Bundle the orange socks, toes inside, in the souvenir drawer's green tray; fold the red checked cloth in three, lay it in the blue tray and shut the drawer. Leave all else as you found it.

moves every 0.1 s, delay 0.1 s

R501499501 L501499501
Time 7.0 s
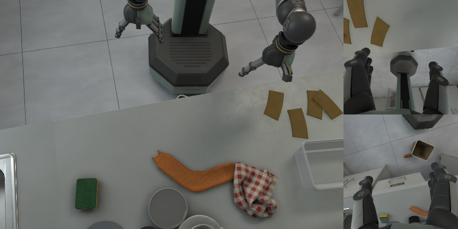C569 R487706405500600500600500506127t500425645i523574647m500574647r477574647e435604446 L592700368500600500400500495126t500576645i523426647m500426647r477426647e608672453

R501499502t500502500i500499500m500499500r500499500 L501499505498503498500t500497501i500502501m500502501r500502501
R501499503499500500500t500505502i500497501m500497501r500497501 L500499510495509494500t500494502i500503501m500503501r500503501
R500499505498499500500t500503500i500497500m500497500r500497500 L499500517491516488500t500497500i500503500m500503500r500503500
R500498506498499500500t500504502i500498501m500498501r500498501 L498500523488523483500t500496502i500502501m500502501r500502501
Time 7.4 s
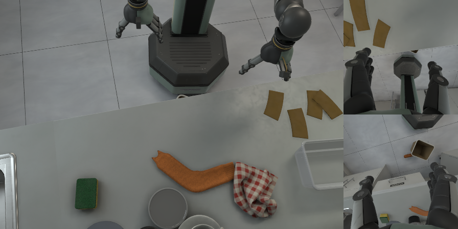C569 R487706405500600500600500506127t500427646i523572647m500572647r477572647e434604446 L592700370506600494400507503126t500572646i523428647m500428647r477428647e610674455

R501498507498499500500t500512503i500495502m500495502r500495502 L497501529487528481500t500488504i500506502m500506502r500506502
R501499506498499500500t500500499i500499499m500499499r500499499 L497503529489529480500t500499499i500502499m500502499r500502499
R501499506498499500500t500500498i500498499m500498499r500498499 L498505528491530480500t500501498i500502499m500502499r500502499
R500499506498499500500t500498497i500499498m500499498r500499498 L499507527492530480500t500503497i500501498m500501498r500501498
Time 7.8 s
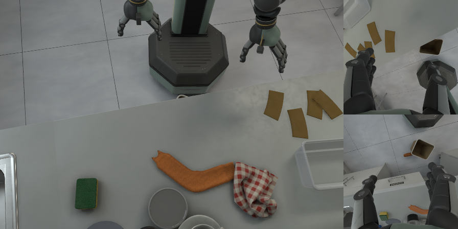C569 R487706407500600497600500507118t500433647i523568648m500568648r477568648e433604448 L592701381527591468416538538116t500567647i523433648m500433648r477433648e624682466

R500499506497499500500t500501498i500497499m500497499r500497499 L499508527493530481500t500500498i500503499m500503499r500503499
R500499506497499499500t500503499i500496499m500496499r500496499 L499509527494530482500t500497499i500504500m500504500r500504500
R500499507498499499500t500503500i500495500m500495500r500495500 L499510526496531483500t500496500i500505500m500505500r500505500
R500499507498499500500t500504500i500495500m500495500r500495500 L499511525497531485500t500496500i500505500m500505500r500505500
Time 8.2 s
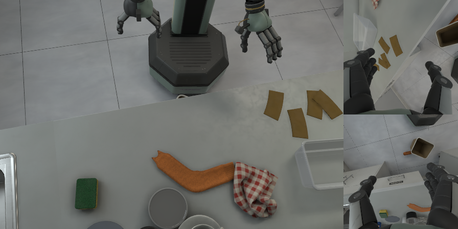C569 R487706410501600493600500509111t500434645i523563646m500563646r477563646e430605452 L591705394530576442461565565112t500566645i523437647m500437647r477437647e649679472

R501499506498499500500t500506500i500494500m500494500r500494500 L500513524499531486500t500494500i500504500m500504500r500504500
R501499506498499500500t500503500i500495500m500495500r500495500 L500515523501531487500t500497500i500504500m500504500r500504500
R500499506498499500500t500505500i500494500m500494500r500494500 L500516522504531489500t500495500i500505500m500505500r500505500
R500500507498499500500t500502500i500495500m500495500r500495500 L500517522506532490500t500498500
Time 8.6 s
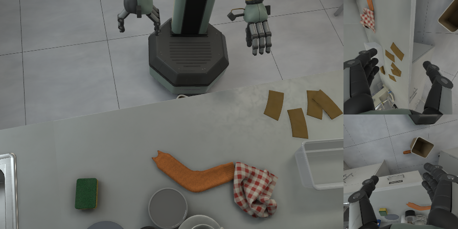C569 R487705412501599490599500511100t500439645i523557646m500557646r477557646e428605454 L591712403515571431507568573101t500561645i523442647m500442647r477442647e666667471

R500499507497499500500t500505499i500494500m500494500r500494500 L500518521509531490500t500495500i500505500m500505500r500505500
R500499507497499500500t500503499i500495500m500495500r500495500 L501519519512530490500t500493499i500505500m500505500r500505500e511500514
R500499506498499500500t500506500i500494500m500494500r500494500 L499521519514530491500t500490499i500505500m500505500r500505500e501509516
R499499506498499499500t500504500 L500523518515530491500i500505500m500505500r500505500e495509509
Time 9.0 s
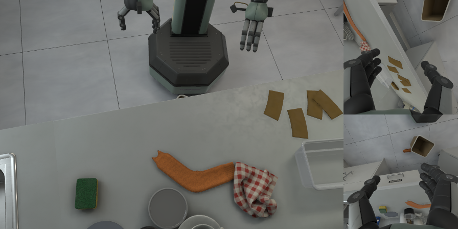C569 R487705414501599486599500512089t500444645i523550646m500550646r477550646e426605457 L591720412497580440551553568088t500554645i523448647m500448647r477448647e672664474

R499499506498499499500t500506500i500495500m500495500r500495500 L499525517517529490500t500493500i500505500m500505500r500505500e490509495
R500499506498499500500i500496500m500496500r500496500 L500525516518528490500t500495500i500505500m500505500r500505500
R500499506498499500500t500507500i500495500m500495500r500495500 L499526515519527490500t500494500i500505500m500505500r500505500e486494472
R500500506498499500500t500504500i500496500m500496500r500496500 L499528514519527490500t500499500i500505500m500505500r500505500e487484461
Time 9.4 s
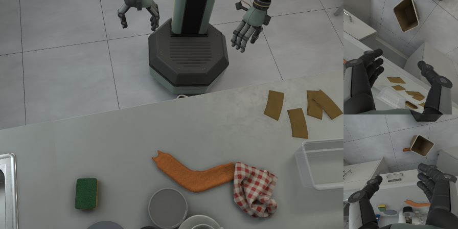C569 R486705416502599483599500514078t500449645i523545646m500545646r477545646e425606459 L590732419490594466583527550076t500547645i523454647m500454647r477454647e668665469

R500499506497499500500t500506500i500495500m500495500r500495500 L499529514519527490500t500497500i500505500m500505500r500505500e484479456
R500499506497499499500t500504500i500496500m500496500r500496500 L499529513518526491500t500498500i500505500m500505500r500505500e480478457
R500499506498499499500t500504500i500496500m500496500r500496500 L499525511515521493500t500497500i500505500m500505500r500505500e478482464
R500499505499499500500t500504500 L499519508512516495500t500496500e480487473
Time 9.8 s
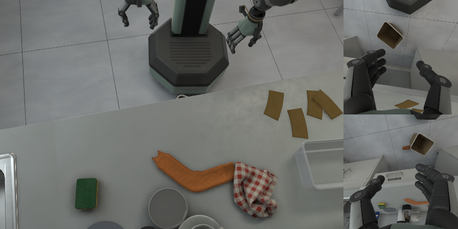C569 R486706419503598480599500515068t500454645i523540646m500540646r477540646e423607463 L590745425497600493598504519068t500545645i523460647m500460647r477460647e660656453

R500499503t500505500 L500511505507510497500t500495500e486493484
Rt500505500 L501504502503504499500t500497500i500502500m500502500r500502500e493497493
Rt500506500i500496500m500496500r500496500 Lt500492500i500505500m500505500r500505500
Rt500511499i500493500m500493500r500493500 Lt500499500i500501500m500501500r500501500
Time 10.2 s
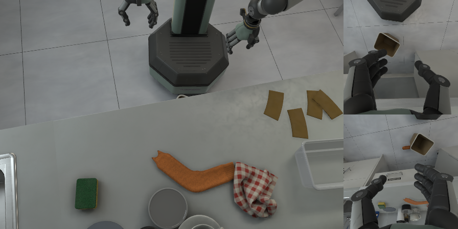C569 R486706419503598480599500516063t500459645i523539646m500539646r477539646e422607463 L590748426500600500599500510062t500541645i523462647m500462647r477462647e656654449

Rt500501500i500499500m500499500r500499500 Lt500499500i500499500m500499500r500499500
R501499501i500502500m500502500r500502500
hold
R502498502
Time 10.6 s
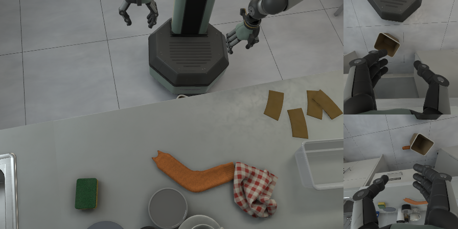C569 R486705419503598480599500516057t500462645i523536646m500536646r477536646e423607463 L590748426500600500599500510059t500539645i523462647m500462647r477462647e656654449

L501499502
hold
hold
hold
B501497501
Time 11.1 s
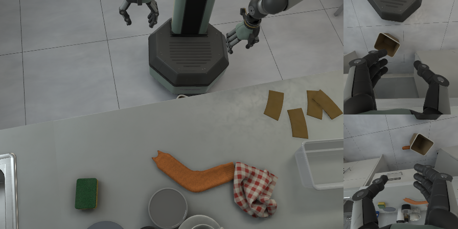C569 R487705419503598480599500515059t500461645i523537646m500537646r477537646e423607463 L590748427500600500599500510059t500539645i523462647m500462647r477462647e656654449

B502488502
B504477504
B507466506
R495501500 L496499500500500499500 B510456508
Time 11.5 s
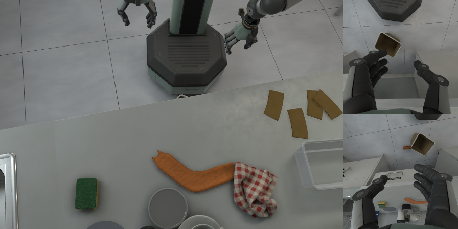C569 R482705417503598479599501516059t500461645i523537646m500537646r477537646e415607459 L586748425499600500599501511059t500539645i523462647m500462647r477462647e649654448

B511448510
B512442511
B512439512
B513439511
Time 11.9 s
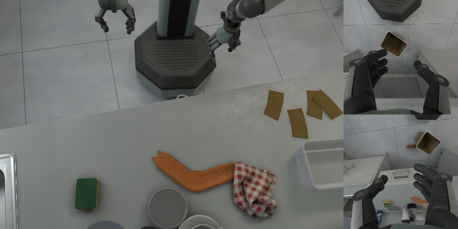C569 R465705410504598480598500519059t500461645i523537646m500537646r477537646e399607451 L568748421500600500599500514059t500539645i523462647m500462647r477462647e633655445

B512441511
B512444510
B510450510
B508459508
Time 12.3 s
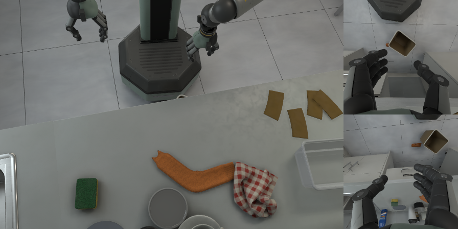C569 R443705400505598480598500522059t500461645i523537646m500537646r477537646e376607439 L545748414500600500599500517059t500539645i523462647m500462647r477462647e610655441

B506468506
B504479504
B502490502
B502494501
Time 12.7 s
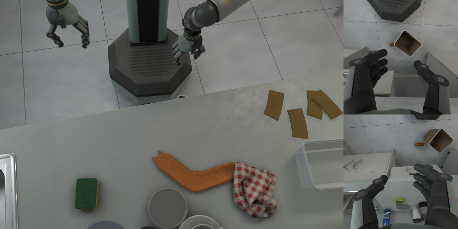C569 R430705394505598480597500524059t500461645i523537646m500537646r477537646e363607431 L533748410500600500598500519059t500539645i523462647m500462647r477462647e597654439

B506486502
B511473505
B516461507
B519451509
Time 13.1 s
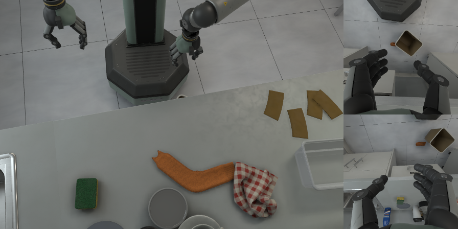C569 R426704390504598480597501525059t500461645i523537646m500537646r477537646e355607424 L528748407499600500598501520059t500539645i523462647m500462647r477462647e588655434

B522445510
B523442510
B523441510
B521446510
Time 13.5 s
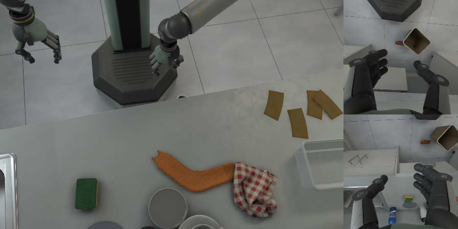C569 R405705374506598480596500528059t500461645i523537646m500537646r477537646e334607407 L507748394500600500597500523059t500539645i523462647m500462647r477462647e567654424

B520450510
B517458508
B513467506
B508479504
